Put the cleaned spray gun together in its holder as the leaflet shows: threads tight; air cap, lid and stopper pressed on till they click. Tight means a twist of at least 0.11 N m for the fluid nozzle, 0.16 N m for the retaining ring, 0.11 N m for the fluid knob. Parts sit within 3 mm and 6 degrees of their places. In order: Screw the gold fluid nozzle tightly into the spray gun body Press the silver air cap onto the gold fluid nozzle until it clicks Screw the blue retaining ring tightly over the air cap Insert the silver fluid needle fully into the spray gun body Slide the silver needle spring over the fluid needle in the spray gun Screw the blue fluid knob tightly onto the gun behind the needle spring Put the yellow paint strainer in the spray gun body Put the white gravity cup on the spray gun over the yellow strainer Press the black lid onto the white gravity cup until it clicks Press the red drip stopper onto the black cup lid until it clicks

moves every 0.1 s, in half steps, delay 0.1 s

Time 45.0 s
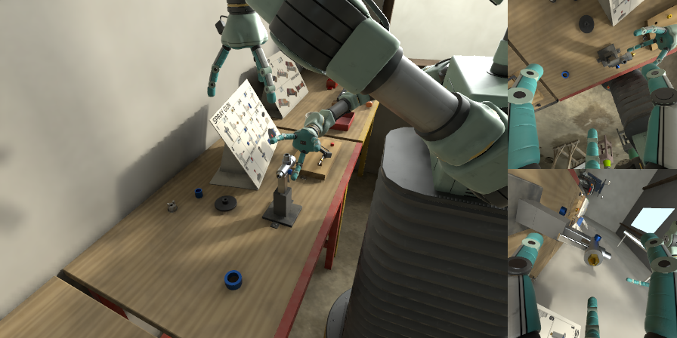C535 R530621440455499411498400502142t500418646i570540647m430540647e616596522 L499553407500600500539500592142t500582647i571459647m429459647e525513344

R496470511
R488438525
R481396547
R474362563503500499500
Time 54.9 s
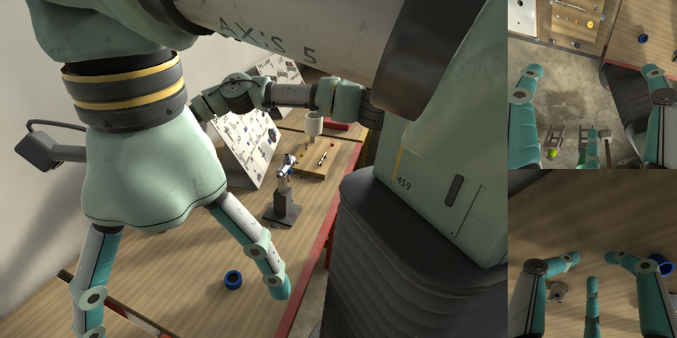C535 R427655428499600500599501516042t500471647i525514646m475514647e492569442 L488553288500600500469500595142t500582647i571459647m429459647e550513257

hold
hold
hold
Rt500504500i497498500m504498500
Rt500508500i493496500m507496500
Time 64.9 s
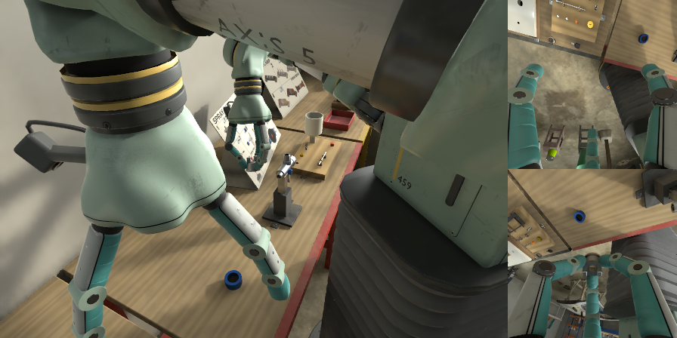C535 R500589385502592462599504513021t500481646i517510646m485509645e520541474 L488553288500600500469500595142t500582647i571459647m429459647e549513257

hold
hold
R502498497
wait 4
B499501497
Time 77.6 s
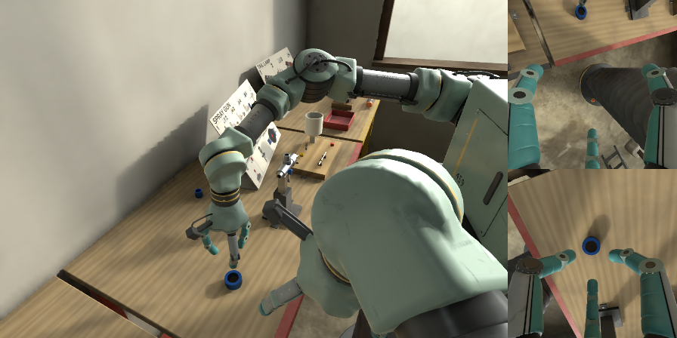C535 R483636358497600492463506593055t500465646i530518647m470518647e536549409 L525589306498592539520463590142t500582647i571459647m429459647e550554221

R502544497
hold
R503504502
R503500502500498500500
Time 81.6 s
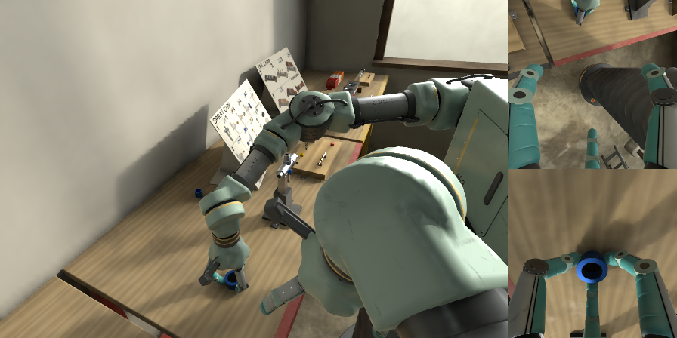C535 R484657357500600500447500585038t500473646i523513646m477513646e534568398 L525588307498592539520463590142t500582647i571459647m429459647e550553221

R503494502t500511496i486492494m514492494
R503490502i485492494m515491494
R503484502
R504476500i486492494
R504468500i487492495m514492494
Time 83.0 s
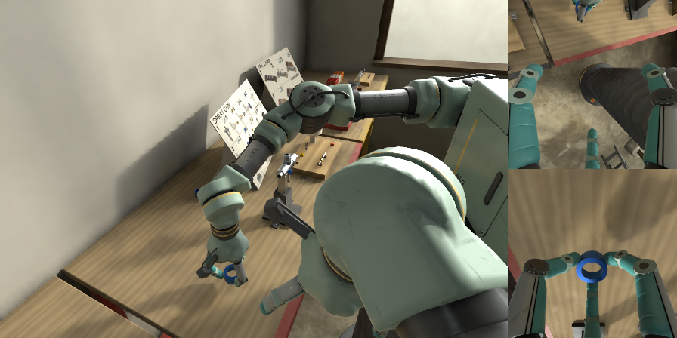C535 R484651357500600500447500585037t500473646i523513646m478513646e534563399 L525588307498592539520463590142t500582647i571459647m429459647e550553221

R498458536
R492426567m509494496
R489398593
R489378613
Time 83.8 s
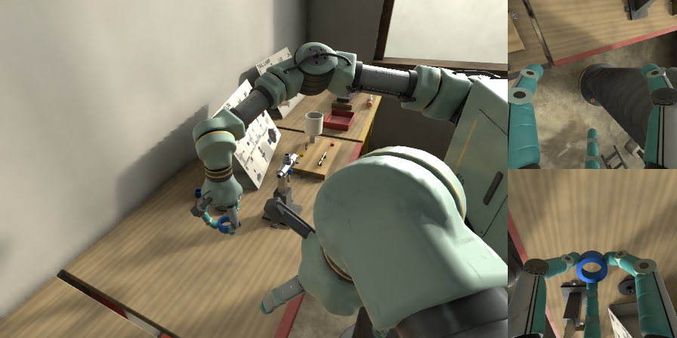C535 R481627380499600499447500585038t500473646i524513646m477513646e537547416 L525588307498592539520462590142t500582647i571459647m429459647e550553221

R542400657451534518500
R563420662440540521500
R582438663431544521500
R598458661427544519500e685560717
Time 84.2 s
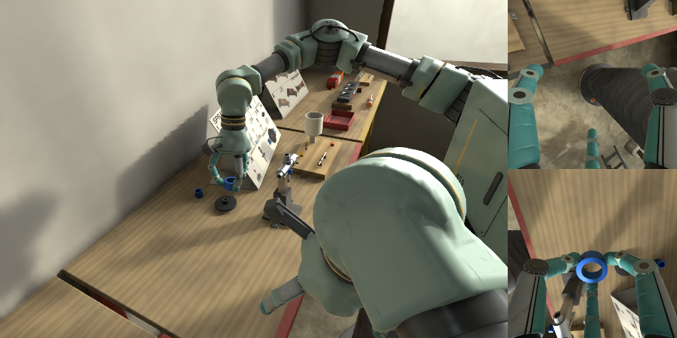C535 R486612402488597477461517591038t500473646i524513646m477513646e550540446 L525588307498592539520462590142t500582647i571459647m429459647e550554221

R609472658425542515500e701580689
R617486655422540511500
R621496651422538509500
R625506649419536505500
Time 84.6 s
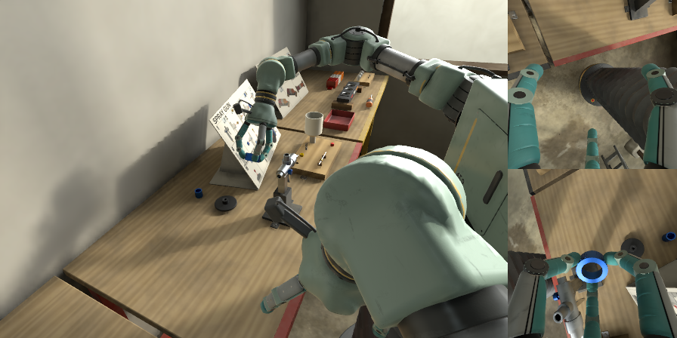C535 R500608425473580446478549584038t500473646i524513646m477513646e579549477 L525588307498592539520463590142t500582647i571459647m429459647e550554221

R630512644418532502500
R636530625418528499500
R640550597416524499500
R628562558423520498500
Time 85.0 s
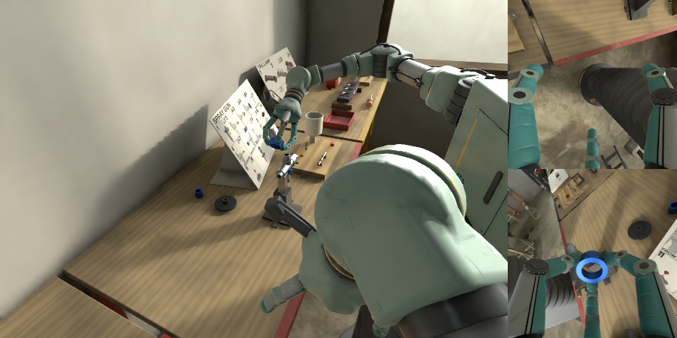C535 R519610445462552424490580560038t500473646i524513646m477513646e608565490 L525588307498592539520463590142t500582647i571459647m429459647e550554221

R602566523436516499500
R568550502454512500500
R538532494
R517514494
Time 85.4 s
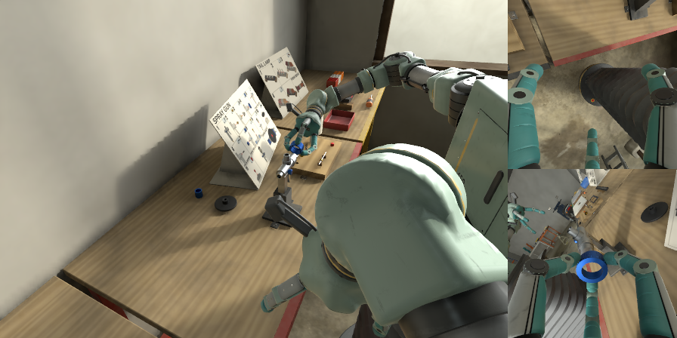C535 R534619450455526414495595532038t500473646i524513646m477513646e623572491 L525588307498592539520463591142t500582647i571459647m429459647e550554221

hold
hold
hold
hold
hold
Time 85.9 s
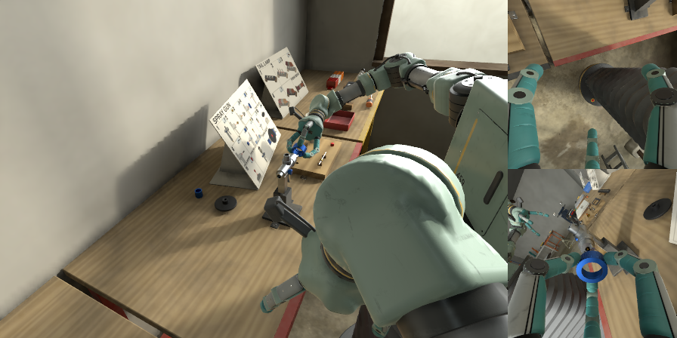C535 R535620449455523414495596529038t500473646i524513646m477513646e624573491 L525588307498592539520463591142t500582647i571459647m429459647e550554221

hold
R501498494
R499498493
hold
Ri491493496
R502496497
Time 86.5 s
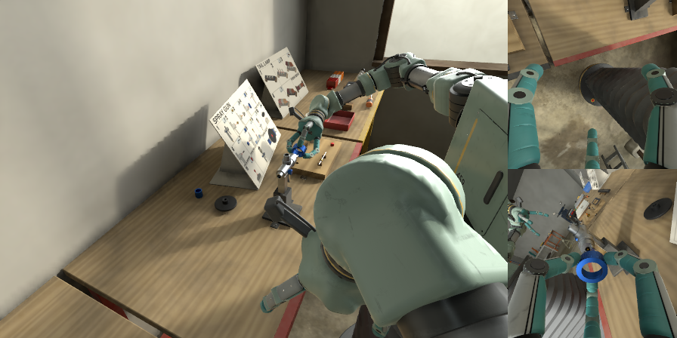C535 R535620449455524414495596529038t500473646i524513646m477513646e623573491 L525588307498592539520463591142t500582647i571459647m429459647e550554221

hold
hold
R494500485483498509500e476510498
R486502472468498516500e455526495
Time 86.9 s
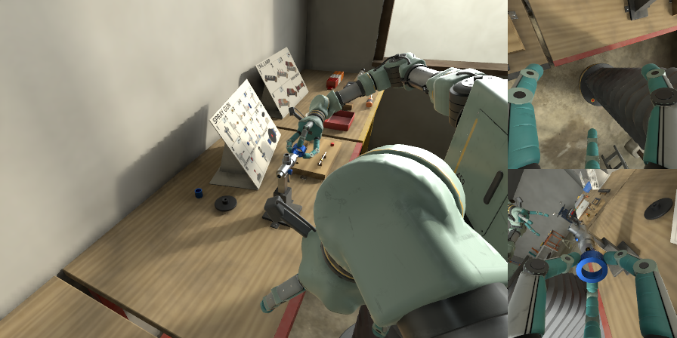C535 R535620449455523414495596529038t500473646i524513646m478513646e623573491 L525588307498592539520463591142t500582647i571459647m429459647e550554221

R482504467460500521500
R481504469464502519500
R483500472474502513500
R486498472
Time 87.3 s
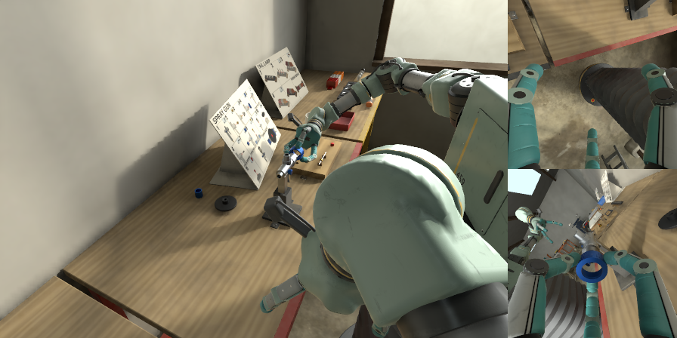C535 R532620444454504411486598511038t500473646i524512646m478513646e618577491 L525588307498592539520463591142t500582647i571459647m429459647e550553221

R489496471
R489496471
R491498472
R490498474i490494496m508493496
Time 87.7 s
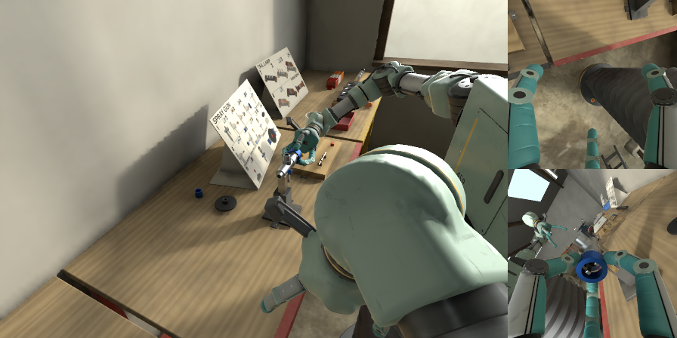C535 R530620440454499411484599507038t500473646i524512646m478513646e615580490 L525588307498592539520463590142t500582647i571459647m429459647e550553221

R490498476
R491496479
R493496480
R493496480t500509496i490494496m509493496
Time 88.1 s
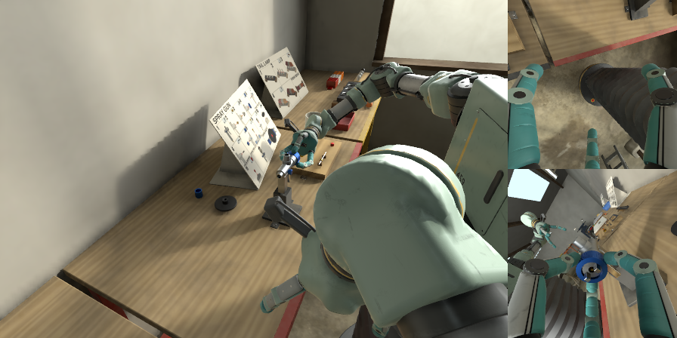C535 R528620437454499411484599507038t500473646i524513646m477513646e613580490 L525588307498592539520463591142t500582647i571459647m429459647e550553221

R494496483
R496496486t500510496m510493496
R498498492t500511496i488492495m512492495
Rt500512495i487491494m513491494
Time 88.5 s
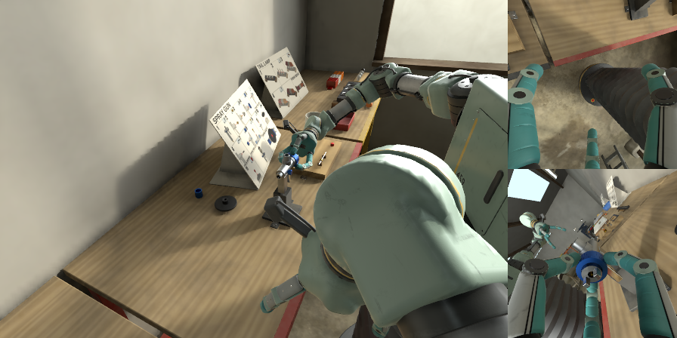C535 R527620435454499411485599507037t500473645i523513646m477513646e612581489 L525588307498592539520463591142t500582647i571459647m429459647e550553221

hold
hold
R502496497479500460500i486491494m513491494
R502496497457498418500t500513495m514491494e484486500
R501496498437498380500
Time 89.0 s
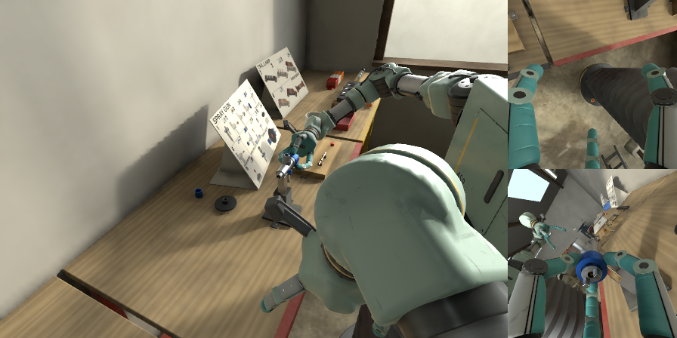C535 R527620435454499411487599506037t500473645i523512646m478512645e612581489 L525588307498592539520463591142t500582647i571459647m429459647e550553221

R501496498428496363500
R501496498425496357500
R503496499424496354500e478482499
R503496499423498351500
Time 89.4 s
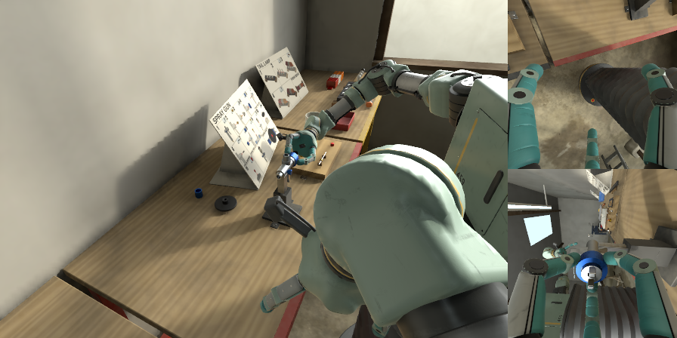C535 R527620435454499411547584474037t500473645i523512646m478513645e610578490 L525588307498592539520463591142t500582647i571459647m429459647e550554221

R503496499425498352500
R502498501425498352500e476478498
R502498501424498354500
R502498501424498354500
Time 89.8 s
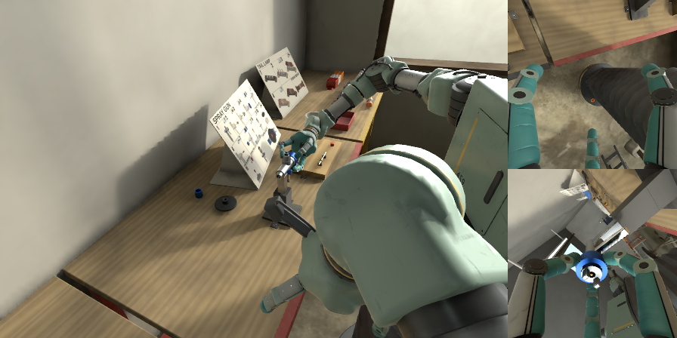C535 R527620435454499411588515455037t500473645i523512646m478513646e608575490 L525588307498592539520463591142t500582647i571459647m429459647e550554221

R502498501425498357500i485492494m513490494e483490497
R503498499426496358500
R503496499428496359500e494500499
R503496499428496359500e498504499
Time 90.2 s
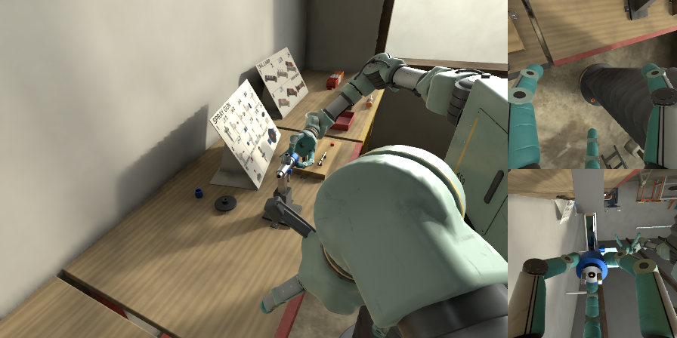C535 R527620435455499411570437465037t500473645i523513646m477513646e606573489 L525588307498592539520463590142t500582647i571459647m429459647e550553221

R503498499428498359500i487492494m513490494
R503498499428498359500e498504499
R503498499428498359500e498504499
R503498499428498359500
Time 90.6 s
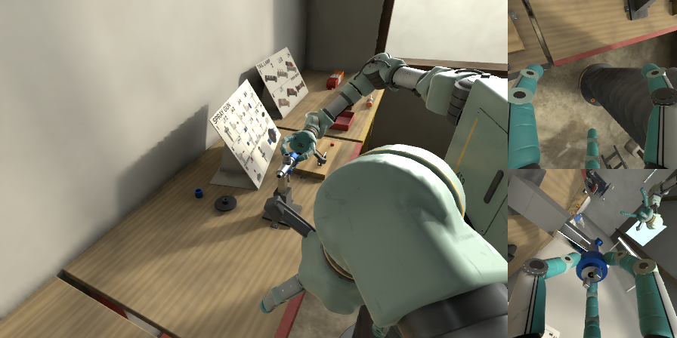C535 R527620435455499411508400497037t500473645i523513646m477513646e606573489 L525588307498592539520463590142t500582647i571459647m429459647e550553221

R503498499428498359500e494502499
R503498499428498359500
R503498499428498359500t500512496e494502499
R503498499428498359500e498502499
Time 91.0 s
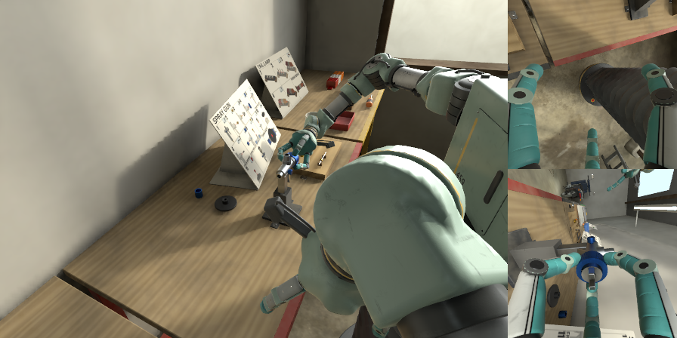C535 R527620435455499411441425530037t500473645i523513646m477513646e606573489 L525588307498592539520463590142t500582647i571459647m429459647e550554221

R503496499428498359500
R503496499428498359500t500511496i488491495m512491495e498502499
R503496499428498359500
R503496499428500359500i489492495e494496499
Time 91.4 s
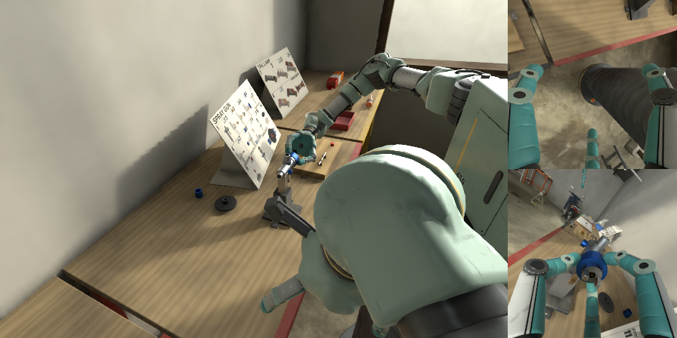C535 R527620435455499410411496545037t500473646i523513646m477513646e605573489 L525588307498592539520463590142t500582647i571459647m429459647e550553221

R503496499426500358500t500510496m511491495
R503496499432500368500
R503496499451500404500
Ri490493495m511492495
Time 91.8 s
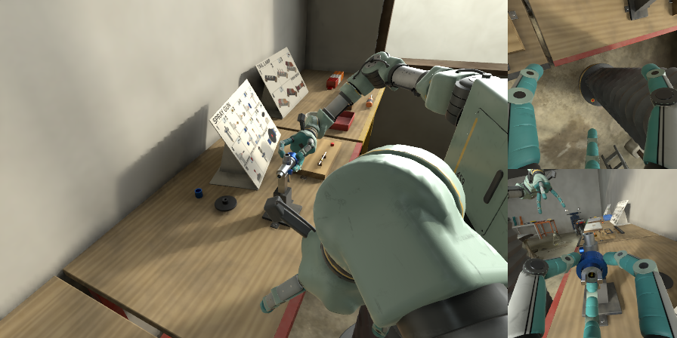C535 R527620435455499411436570532037t500473646i523513646m477513646e605572489 L525588307498592539520463590142t500582647i571459647m429459647e550553221

hold
hold
Ri489492495m511491495
hold
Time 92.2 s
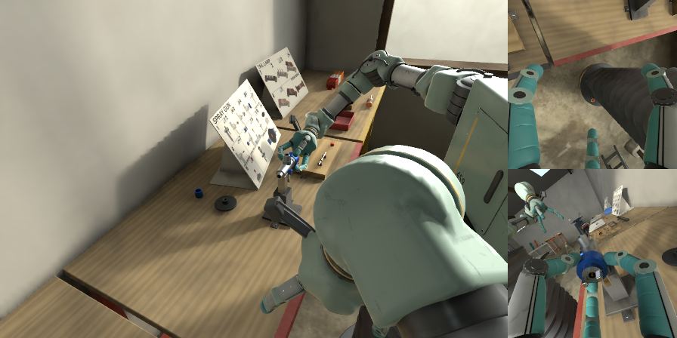C535 R527620435455500411455586522037t500473645i523513646m477513646e604570489 L525588307498592539520463590142t500582647i571459647m429459647e550553221

Rt500507498i492494497m508494497
Rt500502499i498499499m502498499
R503496502t500499500i501501500m499501500e500508500
Rt500498500i502501500m498501500e504508500
R505496503505500512500t500497500i503501500m498501500
R503498502526500551500
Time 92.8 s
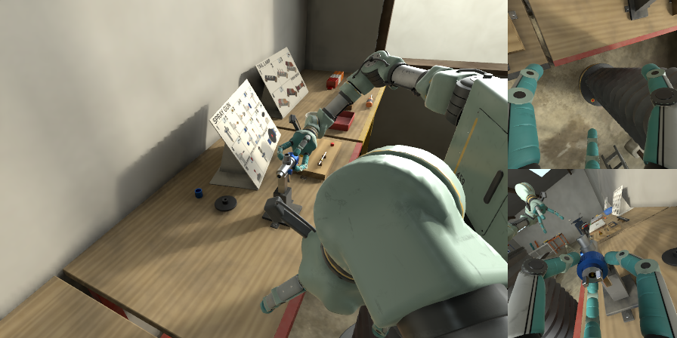C535 R527620435455499411455586522042t500471646i525514646m475515647e604571489 L525588307498592539520463590142t500582647i571459647m429459647e550554221

R503498502548500594500t500499500
R503498499565500629500
R503498499574502645500m498501500
R503498499578502652500t500498500i501501500
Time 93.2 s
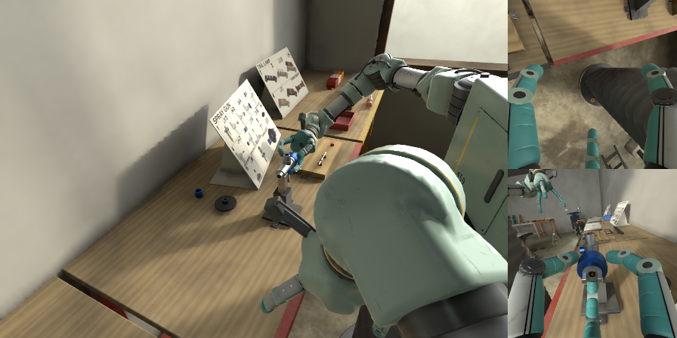C535 R527620436455499411424552538045t500470646i527515646m474515646e607573489 L525588307498592539520463590142t500582647i571459647m429459647e550553221

R503498499578502654500t500498501m498501500
R503498499578502654500t500498501
R501496498578502654500m499500500
R501496498578502654500e507518499
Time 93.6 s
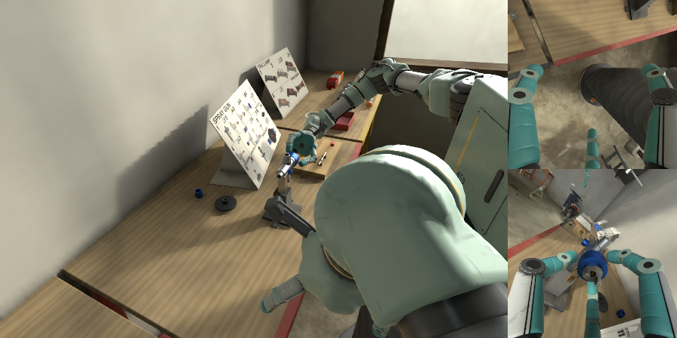C535 R528620436455499411416468543049t500467647i528516646m472516647e610577490 L525588307498592539520463590142t500582647i571459647m429459647e550553221

R501496498578502654500
R503498499578502654500
R503498499578502654500
R503498499578502654500
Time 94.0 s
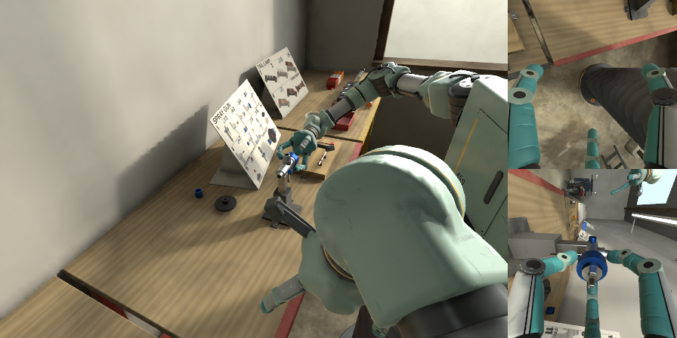C535 R527620436455499411469406517049t500467647i528516646m472516647e612580490 L525588307498592539520463590142t500582647i571459647m429459647e550554221

R503496499580502655500
R503496499580502655500e508514498
R503496499580502655500
R501498498578502654500
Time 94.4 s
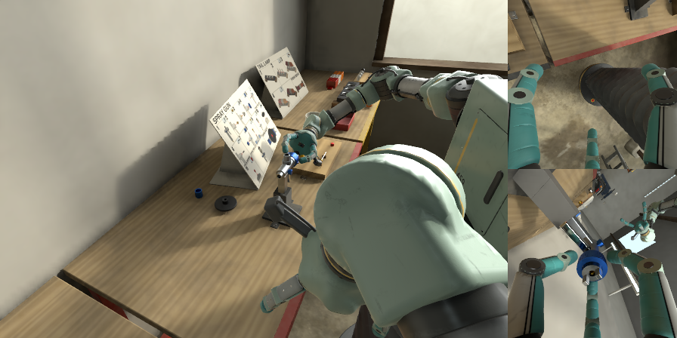C535 R528620436455499411545414478049t500467647i528516646m472516647e614583489 L525588307498592539520463590142t500582647i571459647m429459647e550554221

R501498498578502654500
R501498498578502654500
R503498499578502654500e506518497
R503498499578502654500
